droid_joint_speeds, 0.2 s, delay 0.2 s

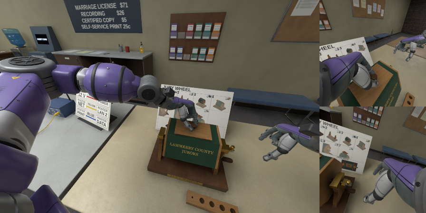R joints 67 41 -29 115 -132 89 -134, 532 -154 1022, 0 26 -97, 100 2 0, 48, tips 15 4 125, 15 91 125, 6 44 74, -10 41 66. L joints 129 61 -111 119 88 -29 55, 481 84 1049, -15 -57 -81, -96 27 -2, 8, tips 15 -29 124, 16 -58 125, 7 -45 63, -10 -43 56. Torso joints 448. Base. Head 30 35. Camera 155 44 1349, 71 41 -57, 50 -86 0

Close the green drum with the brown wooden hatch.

[0.00, 0.00, 0.00, 0.00, 0.00, 0.00, 0.00, 0.50, 0.000, 0.000, 0.000, 0.000, 0.000, 0.000, 0.000, 0.000, 0.000, 0.000, 0.000, 0.000, 0.00, 0.00, 0.00, 0.00, -0.01, 0.00, 0.01, 1.00, 0.000, 0.000, 0.000, 0.000, 0.000, 0.000, 0.000, 0.000, 0.000, 0.000, 0.000, 0.000, 0.000, 0.000, 0.000, 0.00, 0.00, 0.00]
